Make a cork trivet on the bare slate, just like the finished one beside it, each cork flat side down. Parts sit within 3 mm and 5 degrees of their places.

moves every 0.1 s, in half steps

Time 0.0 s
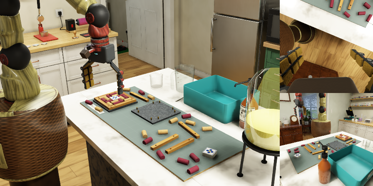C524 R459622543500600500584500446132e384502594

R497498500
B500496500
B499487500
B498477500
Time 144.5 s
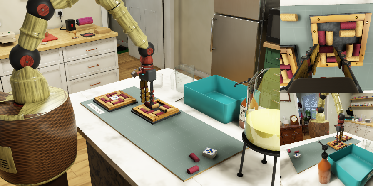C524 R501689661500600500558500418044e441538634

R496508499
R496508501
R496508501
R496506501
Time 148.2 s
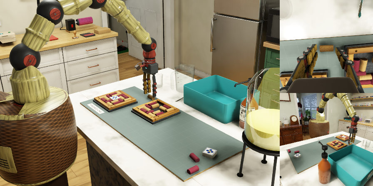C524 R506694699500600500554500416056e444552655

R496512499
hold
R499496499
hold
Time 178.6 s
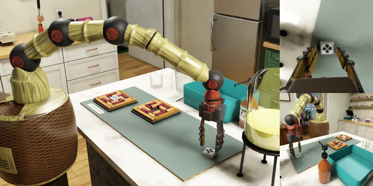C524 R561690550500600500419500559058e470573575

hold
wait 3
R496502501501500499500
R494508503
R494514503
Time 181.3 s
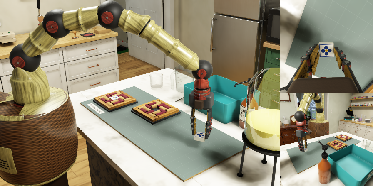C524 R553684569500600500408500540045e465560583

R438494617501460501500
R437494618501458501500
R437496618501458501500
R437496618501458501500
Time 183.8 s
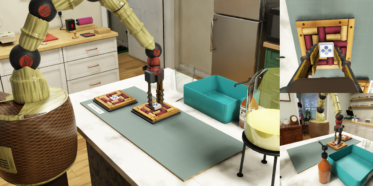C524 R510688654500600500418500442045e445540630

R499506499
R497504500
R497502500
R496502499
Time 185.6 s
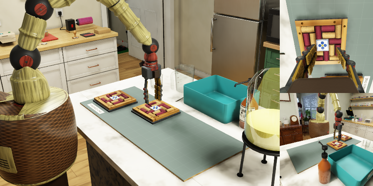C524 R505680652500600500419500441063e439533627

R422426473
R414430467
R410440465
R411452467
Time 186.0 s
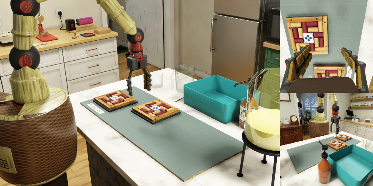C524 R487666645501600501419501441090e421518621

R418468471
R429482474
R446492480
R465496487
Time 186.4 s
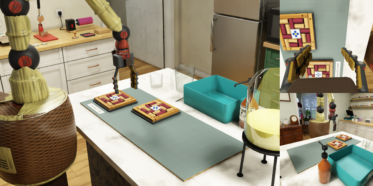C524 R473661640501600501419501441090e409512617

R482498493
hold
hold
R497498500
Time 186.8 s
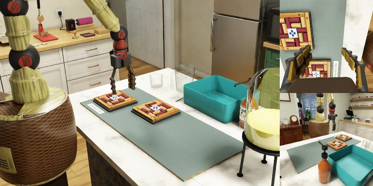C524 R470661639500600500419500441090e408511616

hold
hold
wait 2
R496498499
hold
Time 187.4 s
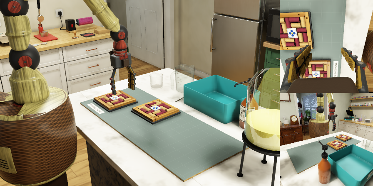C524 R470662639500600500419500442090e408511616

hold
hold
hold
hold
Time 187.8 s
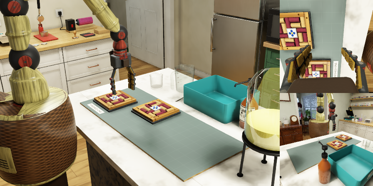C524 R470662639500600500419500442090e408511616

hold
hold
hold
hold
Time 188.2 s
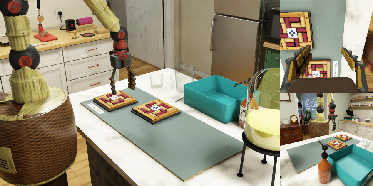C524 R470662639500600500419500442090e408511616

done
